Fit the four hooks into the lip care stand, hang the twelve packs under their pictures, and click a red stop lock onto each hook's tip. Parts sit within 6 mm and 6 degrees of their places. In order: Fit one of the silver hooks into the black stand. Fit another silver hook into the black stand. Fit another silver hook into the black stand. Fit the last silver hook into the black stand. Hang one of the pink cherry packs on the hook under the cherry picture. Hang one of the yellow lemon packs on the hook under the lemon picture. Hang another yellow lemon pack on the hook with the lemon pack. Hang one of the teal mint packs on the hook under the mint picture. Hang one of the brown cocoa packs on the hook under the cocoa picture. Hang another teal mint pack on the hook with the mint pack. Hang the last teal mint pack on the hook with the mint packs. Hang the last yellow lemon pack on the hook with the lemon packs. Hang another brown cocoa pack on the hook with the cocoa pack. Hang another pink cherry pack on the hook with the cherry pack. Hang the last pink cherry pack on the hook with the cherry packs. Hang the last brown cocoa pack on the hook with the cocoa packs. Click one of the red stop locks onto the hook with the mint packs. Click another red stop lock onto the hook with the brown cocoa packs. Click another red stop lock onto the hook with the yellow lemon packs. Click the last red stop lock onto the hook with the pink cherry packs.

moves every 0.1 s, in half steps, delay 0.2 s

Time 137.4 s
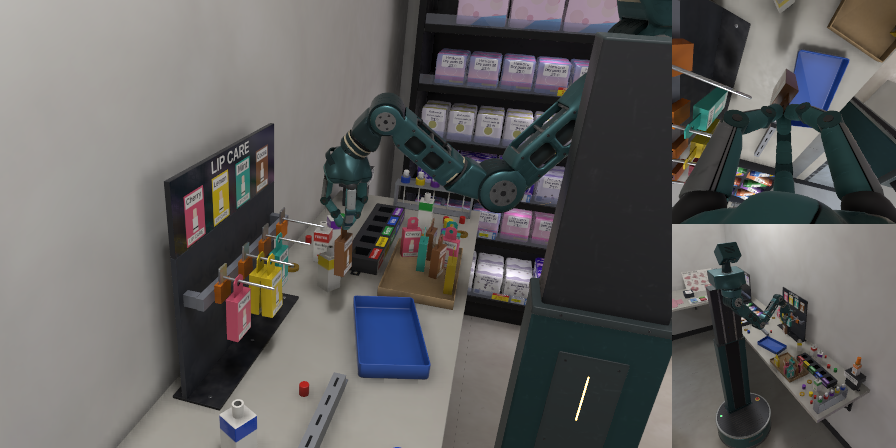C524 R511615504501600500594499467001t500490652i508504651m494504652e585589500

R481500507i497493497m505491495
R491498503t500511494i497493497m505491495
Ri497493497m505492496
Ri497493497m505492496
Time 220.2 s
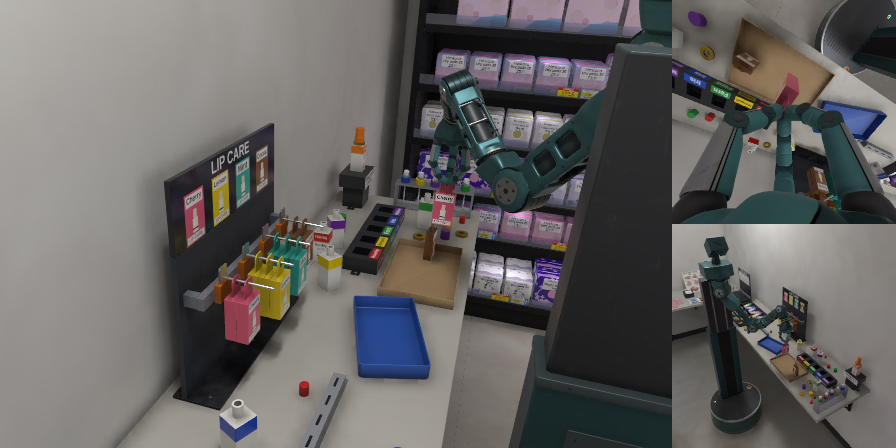C524 R573607559500600501472501404001t500490652i507504650m493504650e597590498

R437488407497464501500
R439492408498464499500
R439496408498462499500
R437500405497462501500
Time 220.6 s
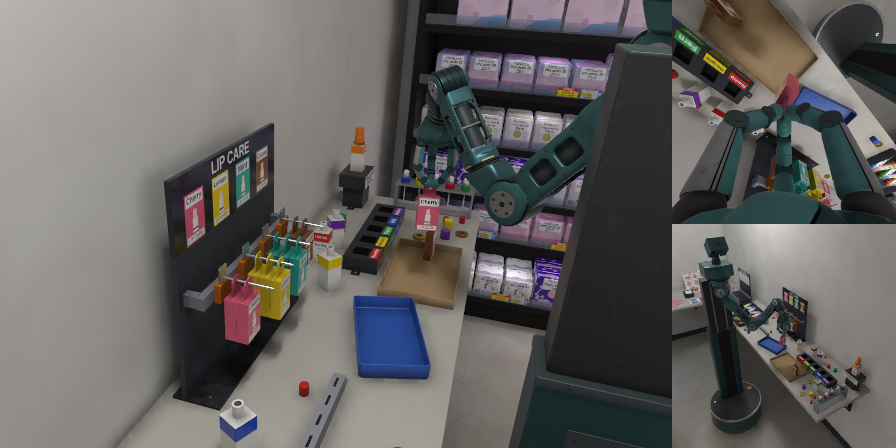C524 R558603537500600500501500400001t500490652i507504650m493504650e590593486

R439500406499462502500
R441502406499462502500
R441504406498462499500
R442504404498462499500
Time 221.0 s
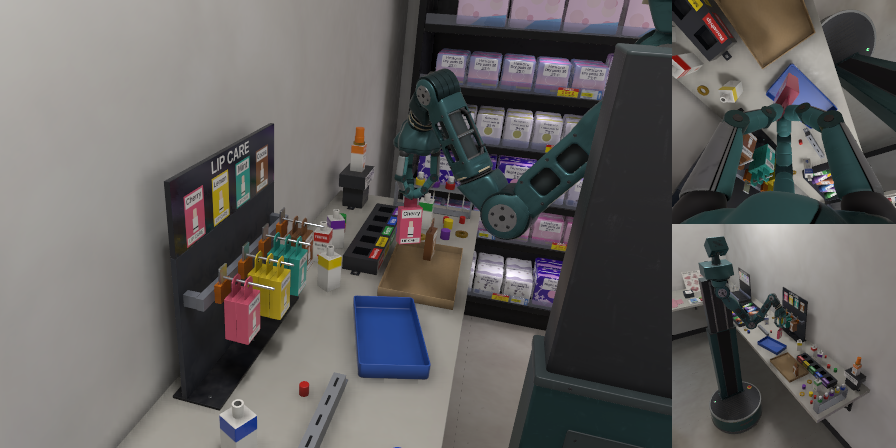C524 R544603517500600500529500404001t500490652i507504650m493504650e586595476

R442504404499462502500
R442506404499462502500
R444508405498462499500
R442508404498462499500
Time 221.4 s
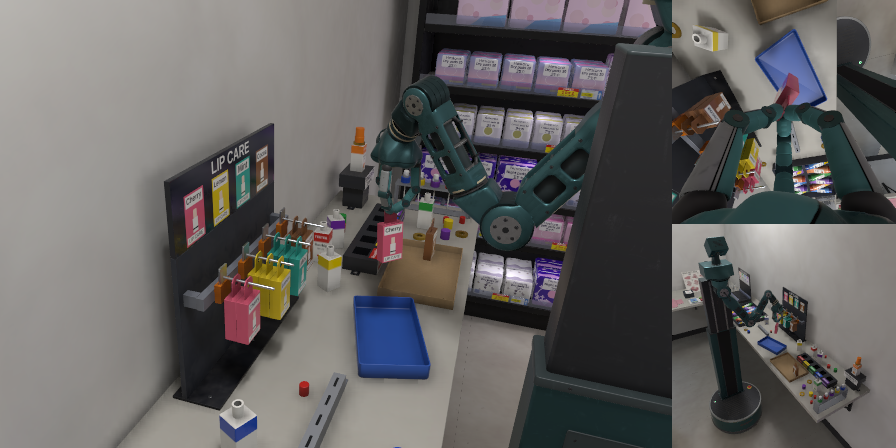C524 R532604497500600500555500416001t500490652i507504650m493504650e583596467

R442508404499462502500
R442510404499462502500
R444512405500466500500
R444512405498468499500
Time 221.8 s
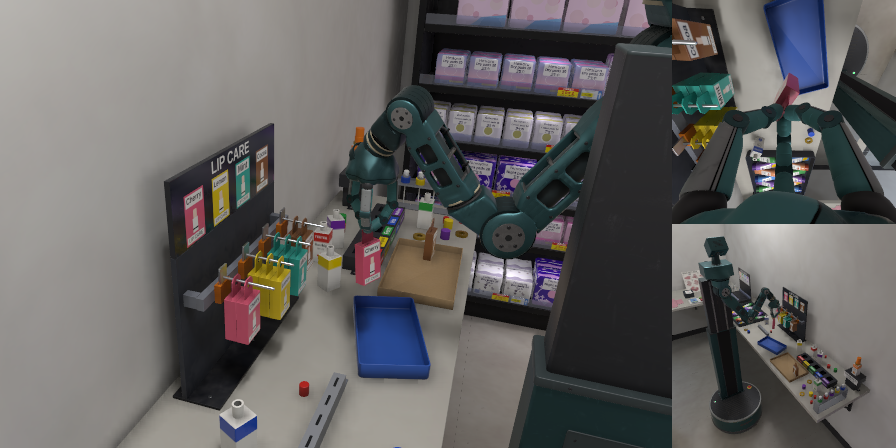C524 R519606476501600500576500435001t500490652i507504650m493504650e578594458

R441514406497468501500
R441516408499470502500
R441520415499474502500
R442522423499478502500
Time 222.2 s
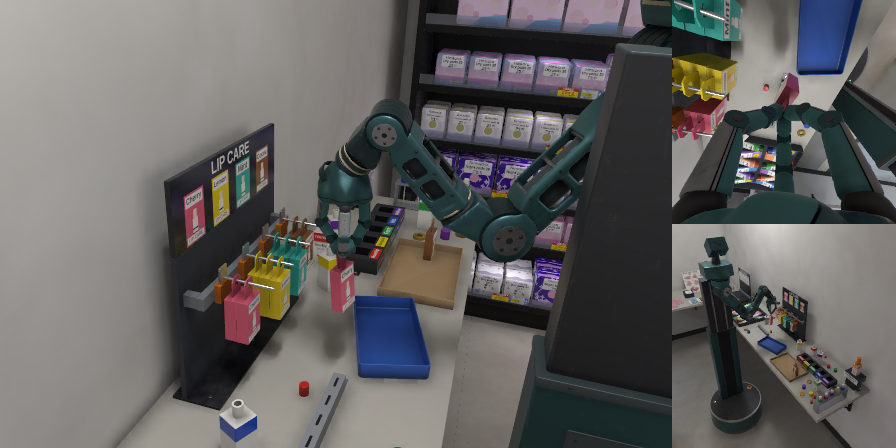C524 R508609459501600500588499453001t500490652i507504650m493504650e575592452

R446522439499482502500
R449520457497486501500
R455512482
R461504503499498502500
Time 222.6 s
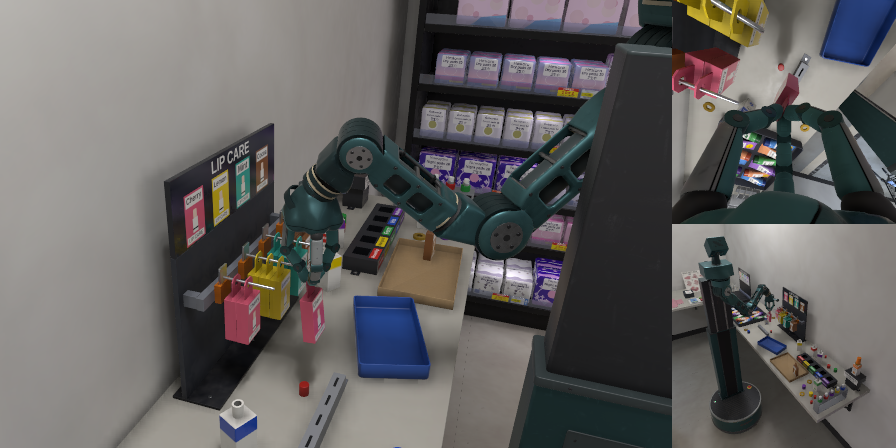C524 R494614441501600501595499470001t500490652i507504650m493504650e568585444

R471500512
R481498509
R491498503
hold
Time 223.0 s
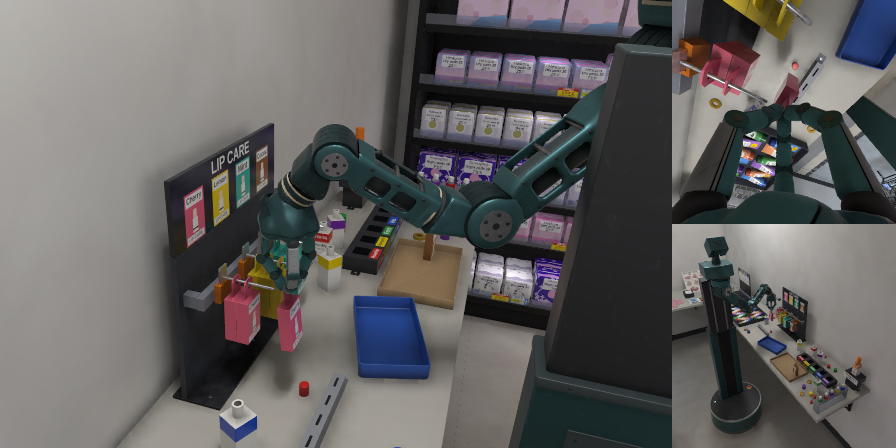C524 R487615441501600500596499472001t500490652i507504650m493504650e564581445

hold
hold
hold
R495500503501500504500
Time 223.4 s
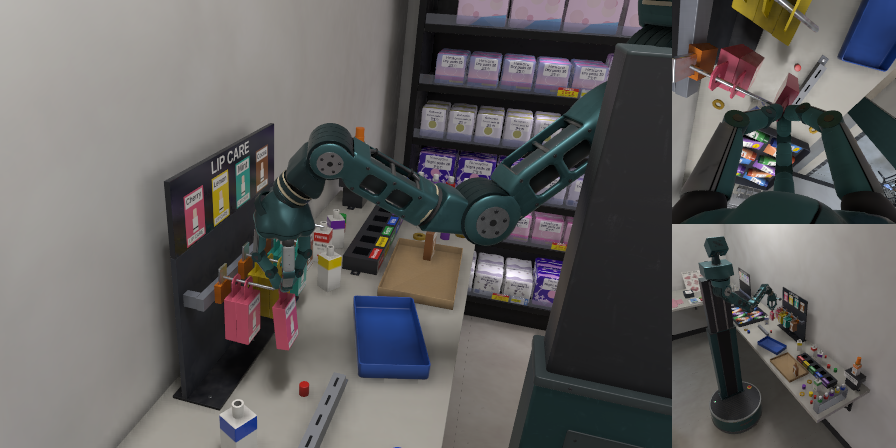C524 R486615441500600500596500472001t500490652i507504650m493504650e563581445

R489500503501500509500
R487500502502500507500
R489502501
R489502503
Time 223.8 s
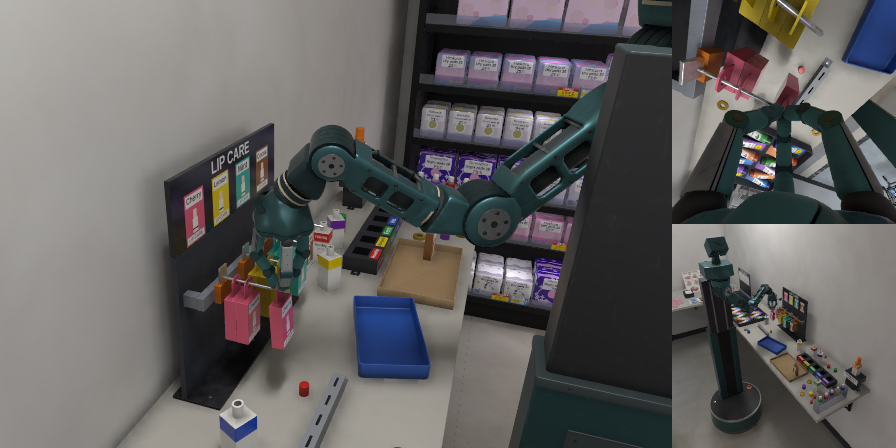C524 R484615441496600501596504472001t500490652i507504650m493504650e564582445

R486500504
R477498507
R470498509
R472500508
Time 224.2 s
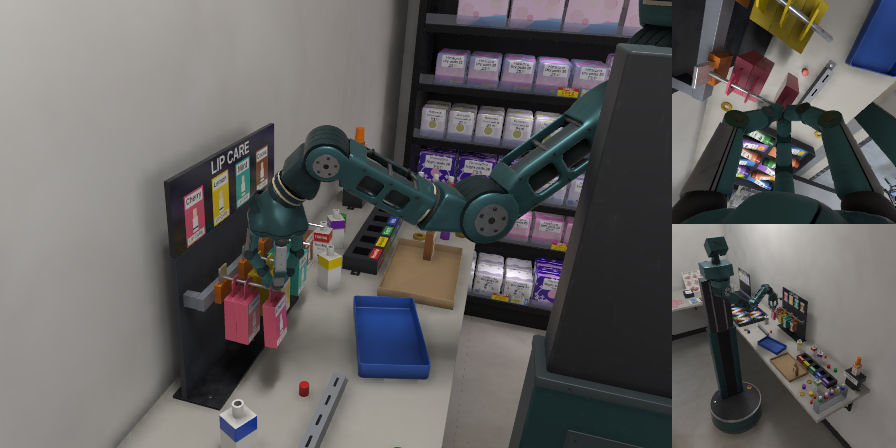C524 R481615442496600501596504472001t500490652i507504650m493504650e562579445

R482502505499500502500
hold
hold
R500502500
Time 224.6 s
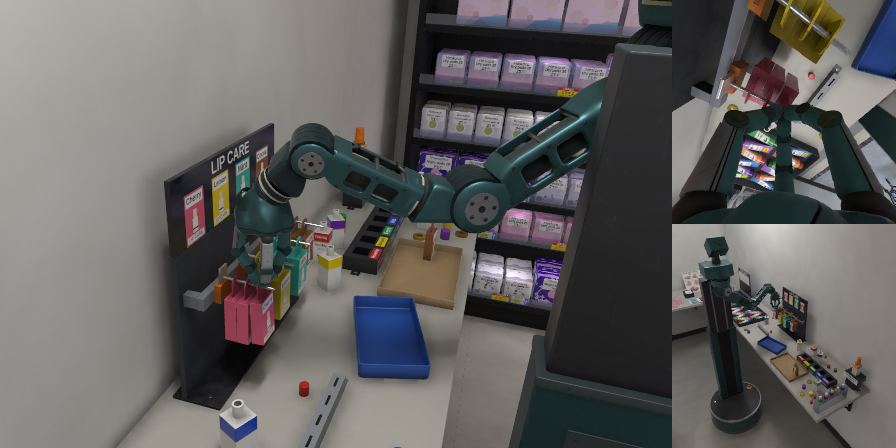C524 R477615443496600501596504472001t500490652i507504650m493504650e559576445

hold
hold
Rt500505497i496498498m504498498
Rt500499499i502501500m498501500
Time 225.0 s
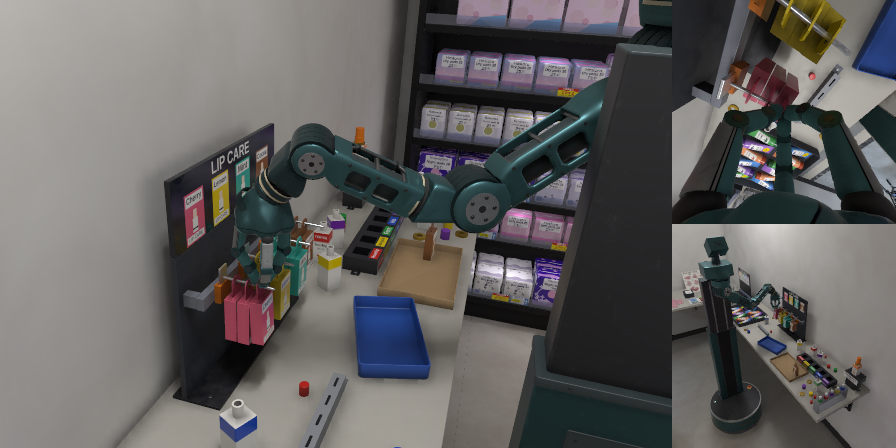C524 R477615443496600501596504472001t500490652i507504650m493504650e559576445

Rt500495500i506503502m494503502
Rt500495501i506503502m494503502
Rt500496501i506503502m495503502
Rt500496501i502501501m498501501
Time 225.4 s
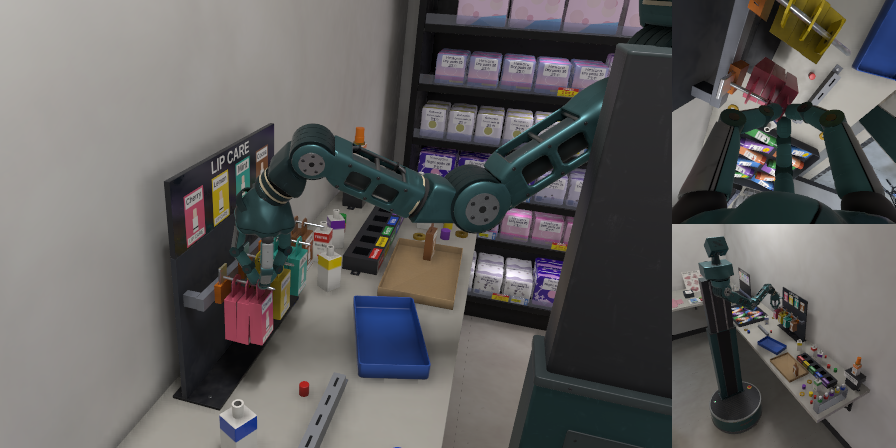C524 R477615443496600501596504472010t500487652i511507652m489507652e559576446

Rt500496501
hold
Rt500497501
hold
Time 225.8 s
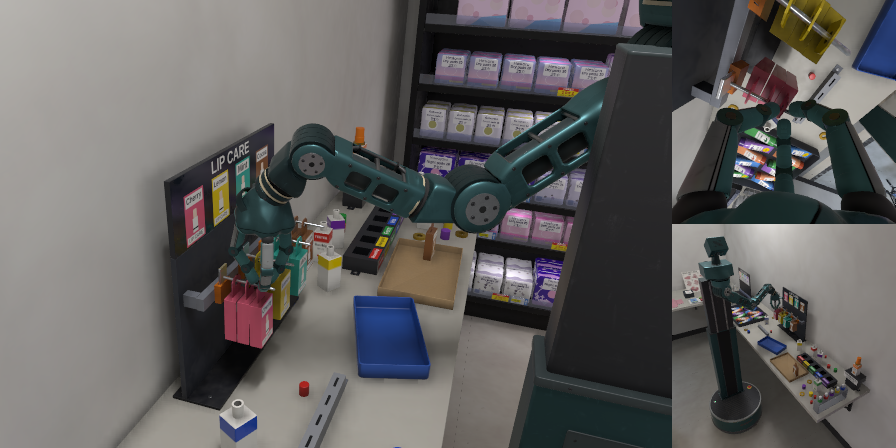C524 R477615443496600501596504472015t500485652i513508653m487508653e559576445

hold
R499494502
R500486500
R505478497t500500501
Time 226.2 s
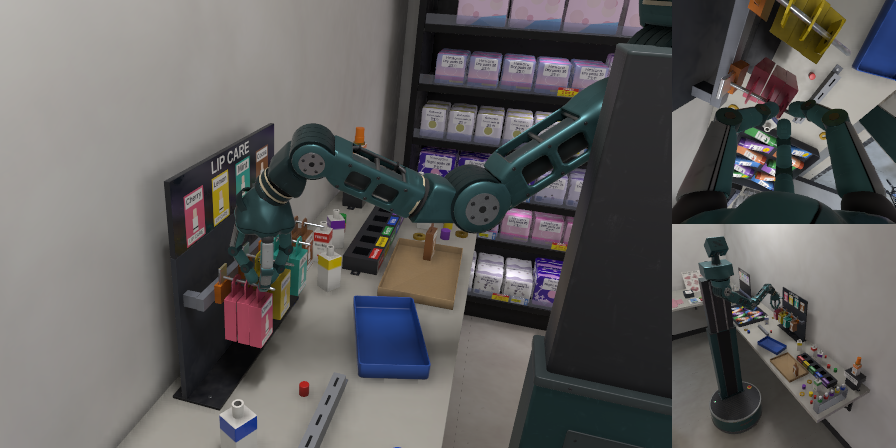C524 R477615443496600501596504472016t500483652i513508653m487508653e559576446

R519472493t500502500
R546474487
R572478485t500499500i502501500m498501500
R585484497501504498500t500496500i504502500m496502500
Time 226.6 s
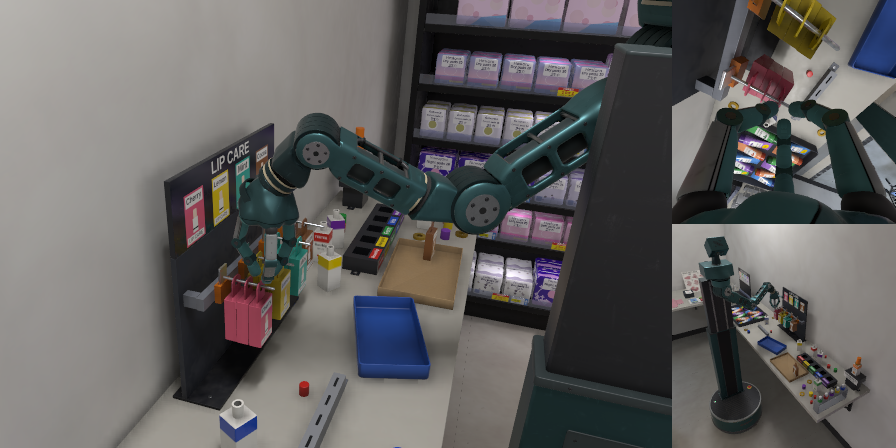C524 R481609442495600501596505472015t500484653i513508653m487508653e561578445

R584488518499506497500
R580492540499510496500
R578496560499514496500
R575498574499516496500
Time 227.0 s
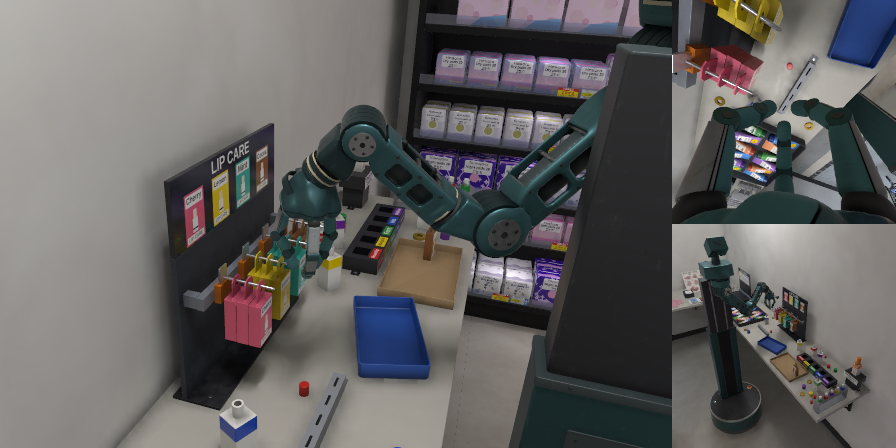C524 R499606445496600501595504468023t500480653i517510653m483510653e571588446

R573500581499518496500
R569502588501520496500
R565502594501522496500
R560504596499524496500
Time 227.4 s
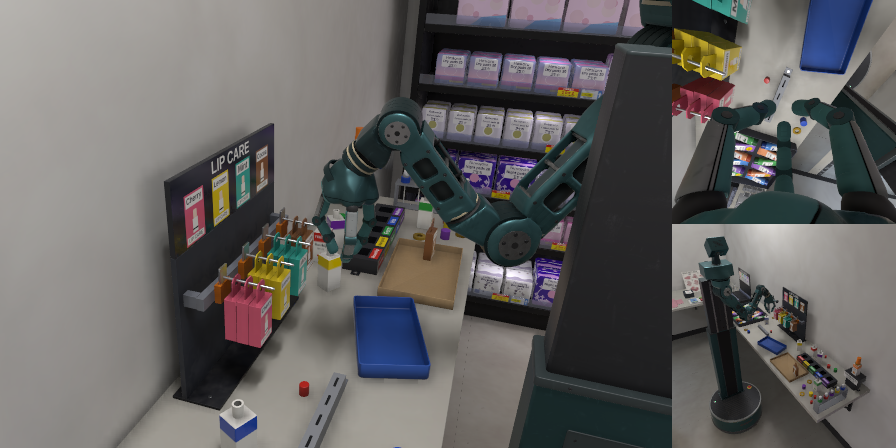C524 R514606461498600501590502456023t500480653i517510653m483510653e579595453

R556506597499524496500
R553506598499524496500
R553506600501526496500
R550506601501526496500
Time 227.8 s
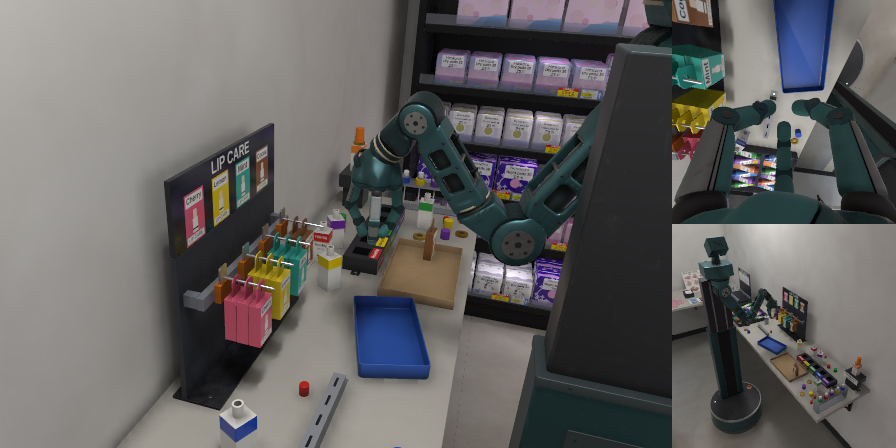C524 R527607482500600500581500441023t500480653i517510653m483510653e585598462

R548508601501526498500
R546508600501526498500
R546510602501526498500
R543510604501528498500
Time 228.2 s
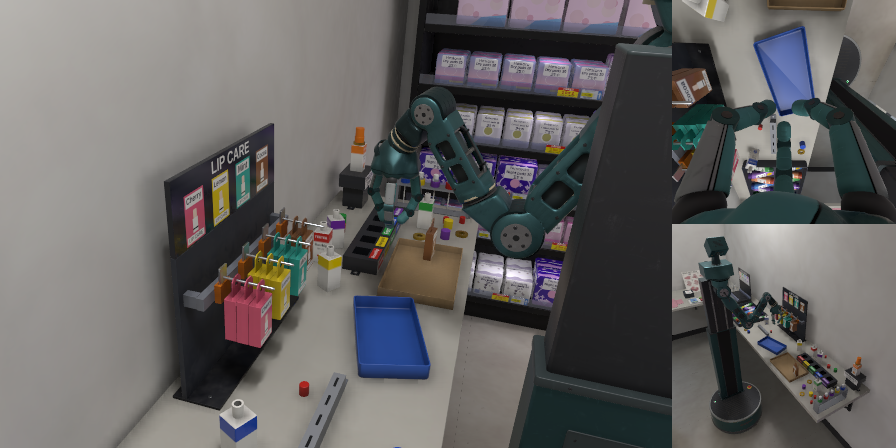C524 R537609503502600499568498426023t500480653i517510653m483510653e590598471

R543510604501528498500
R543510604501526498500
R544512602501526498500
R544514602502526501500
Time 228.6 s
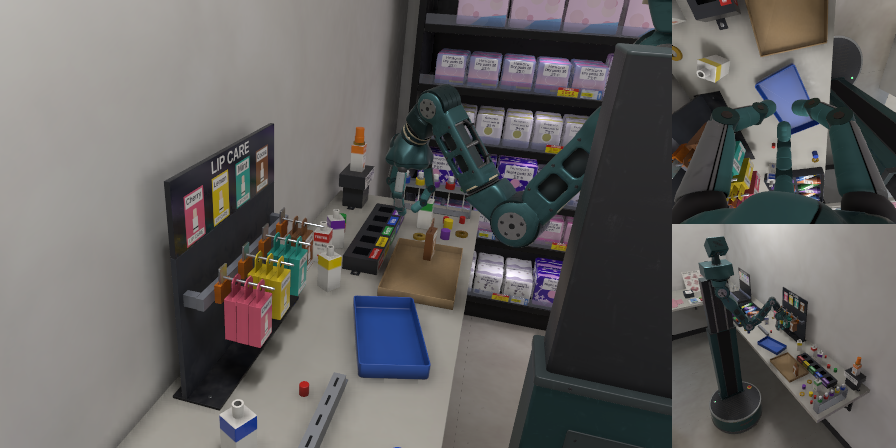C524 R547611526503600498551497414023t500480653i517510653m483510653e592597481

R542516601502524501500
R542518601502524501500
R542518601502524501500
R544520602502522501500
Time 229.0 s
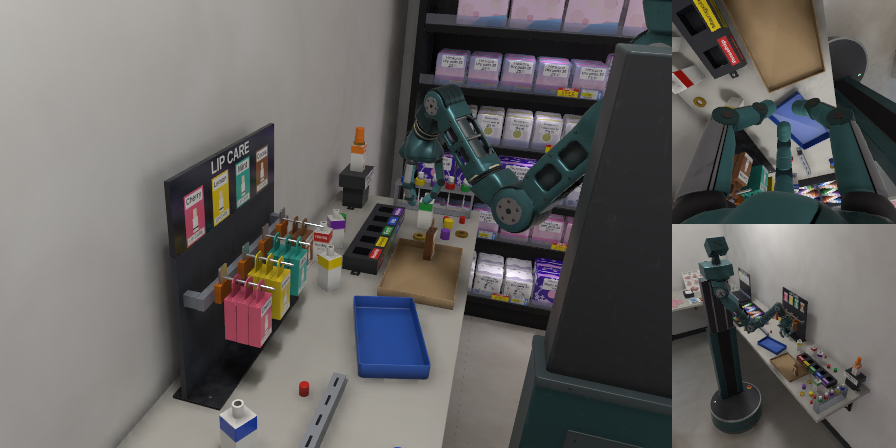C524 R555614545502600497537497407023t500480653i517510653m483510653e595595488

R544524600502520501500
R543526597504520501500
R540528592504518501500
R537532583504516501500
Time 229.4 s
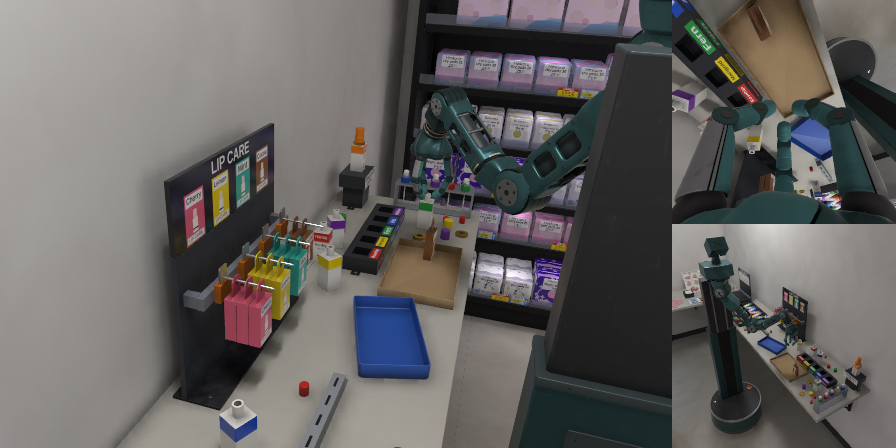C524 R566620569501600497519497402023t500480653i517510653m483510653e598589501

R534536573504512501500
R528540559504510501500
R520544544504508501500
R509548524
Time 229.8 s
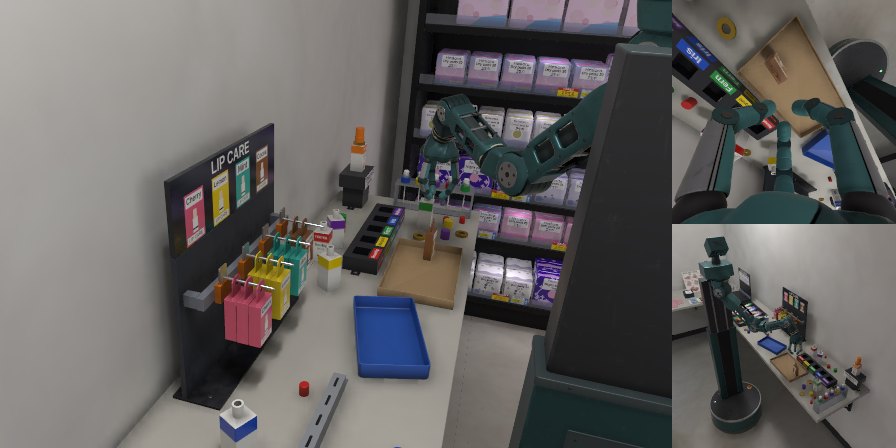C524 R573627585500600499510499400023t500480653i517510653m483510653e601583509

R502550507
R499540497
R499526497
R498512499
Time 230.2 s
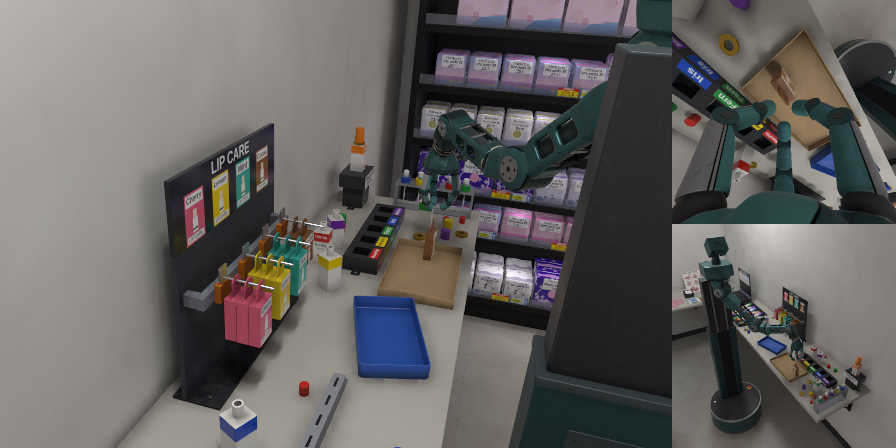C524 R575636588500600499508499400023t500480653i517510653m483510653e602583510

hold
hold
hold
hold
R497514501
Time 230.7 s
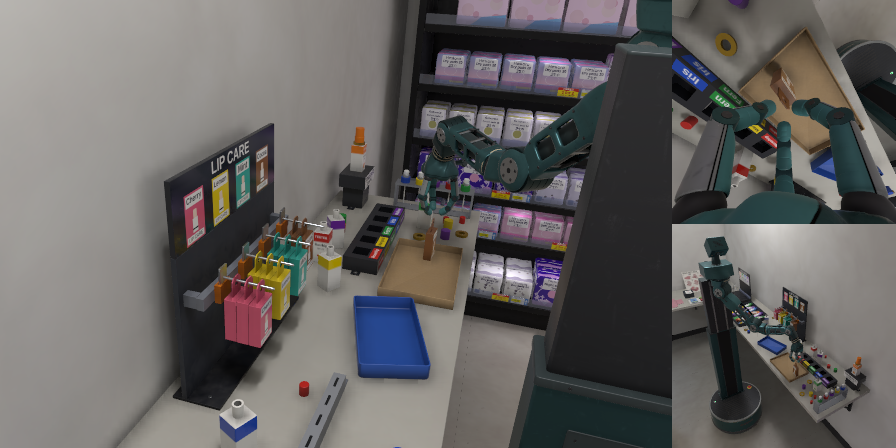C524 R575639588500600500508500400023t500480653i517510653m483510653e602583509

R497528503500502500500
R497530503
R499526502
R500518500
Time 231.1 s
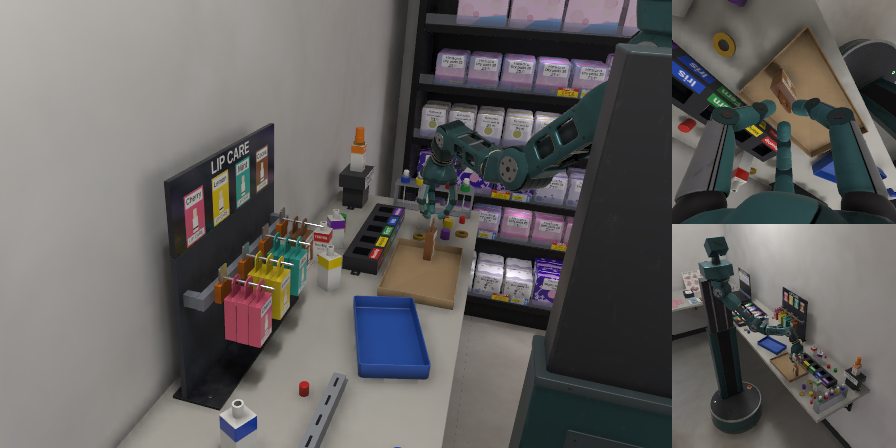C524 R574643588500600500507500400023t500480653i517510653m483510653e601582510

R500510500
hold
R500500500
R500500500t500504500i497498500m503498500
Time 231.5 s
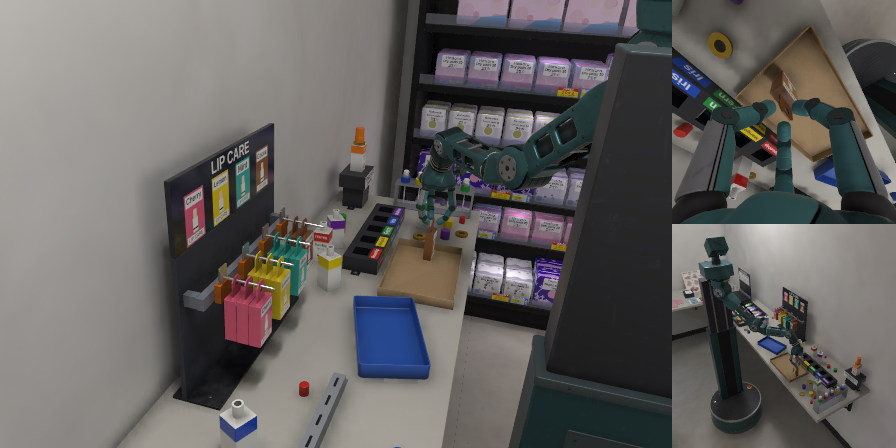C524 R574646588500600500507500400023t500480653i517510653m483510653e601582510

Rt500506500i495497500m505497500
Rt500506500m505497500
Rt500506499i495497499m505497499
Rt500506499i495497499m505497499
Rt500505500i495497500m505497500
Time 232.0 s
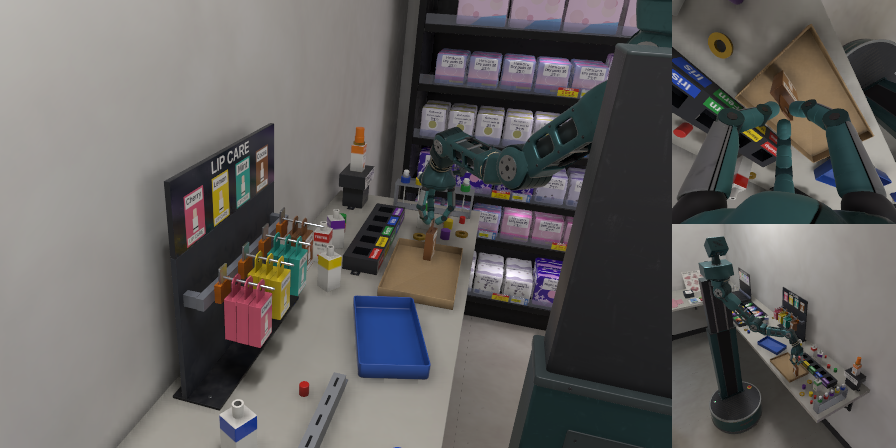C524 R574646588500600500507500400012t500486653i513507653m487507653e601582510

Rt500504500m504498500
Rt500499500i501500500m505497500
Rt500502499i496498498m503498498
Rt500506497i491495495m506497496
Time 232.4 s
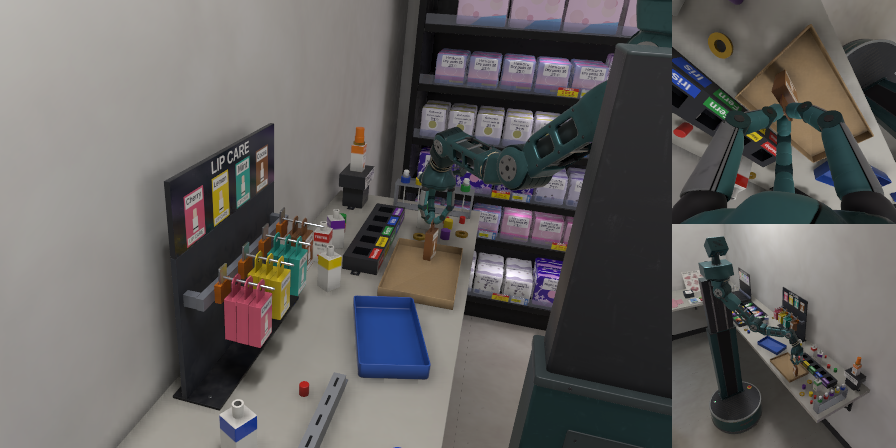C524 R574646588500600500507500400004t500491653i510506653m491505653e601582510

Rt500509496i488493493m510494493
Rt500509495i487493492m511494493
Ri488493493
Rt500508496
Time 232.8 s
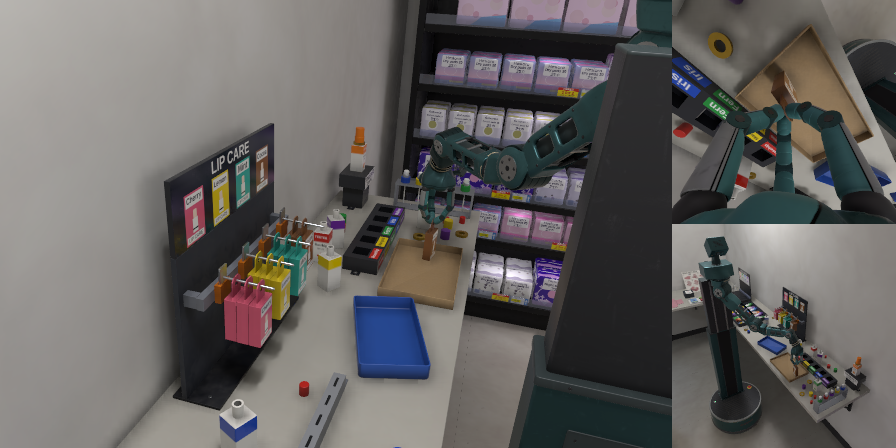C524 R574646588500600500507500400000t500493652i509505653m493504652e601582510

hold
hold
R500492500
R500482500
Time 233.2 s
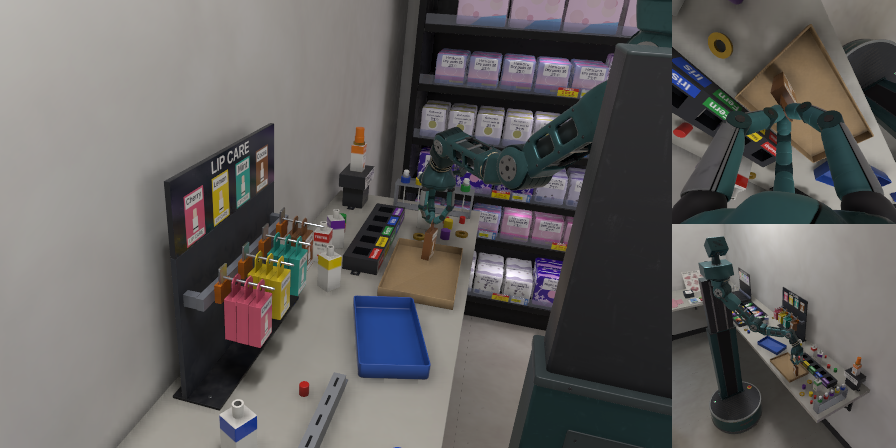C524 R574646588500600500507500400000t500493652i509505652m494504652e601582510

R500468500
R501456498
R501440498
R500428500
